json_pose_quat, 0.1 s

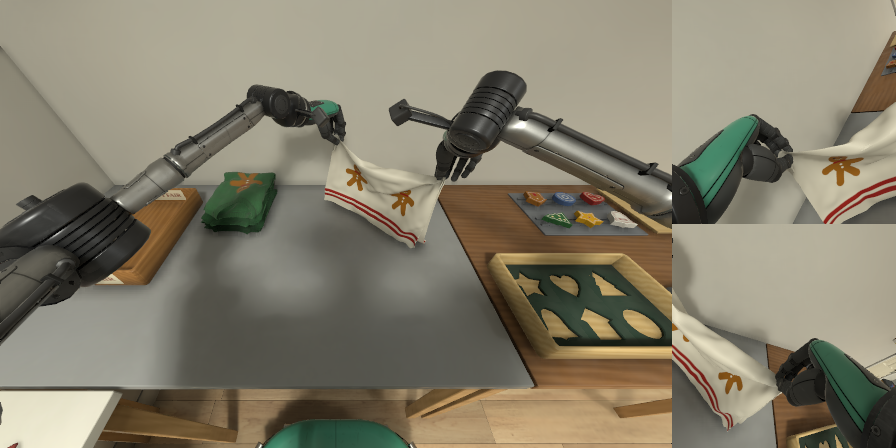R 559 -221 224, 19 -9 -98, 88 -43 21, 0, tips 16 47 121, 20 54 125, 4 55 124, -13 51 122, -28 52 109. L 731 -2 225, 33 -29 -90, -71 55 -44, 0, tips 17 -44 122, 22 -58 126, 4 -55 124, -13 -51 122, -28 -54 110. Base. Head 0 36. Camera 150 0 481, 71 0 -70, 0 -100 0
{"right": {"position": [0.559, -0.221, 0.224], "rotation": [0.090, 0.844, 0.526, 0.058], "gripper": 0.000, "thumb": [0.016, 0.047, 0.121], "index": [0.020, 0.054, 0.125], "middle": [0.004, 0.055, 0.124], "ring": [-0.013, 0.051, 0.122], "little": [-0.028, 0.052, 0.109]}, "left": {"position": [0.731, -0.002, 0.225], "rotation": [0.090, -0.424, 0.877, -0.208], "gripper": 0.000, "thumb": [0.017, -0.044, 0.122], "index": [0.022, -0.058, 0.126], "middle": [0.004, -0.055, 0.124], "ring": [-0.013, -0.051, 0.122], "little": [-0.028, -0.054, 0.110]}, "base": [0.000, 0.000, 0.000], "head": [-0.001, 0.630]}

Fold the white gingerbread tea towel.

{"right": {"position": [0.540, -0.206, 0.202], "rotation": [0.084, 0.843, 0.529, 0.055], "thumb": [0.018, 0.059, 0.116], "index": [0.020, 0.044, 0.120], "middle": [0.004, 0.051, 0.123]}, "left": {"position": [0.711, 0.013, 0.203], "rotation": [0.088, -0.424, 0.878, -0.207], "thumb": [0.018, -0.060, 0.115], "index": [0.020, -0.045, 0.121], "middle": [0.005, -0.051, 0.123]}}
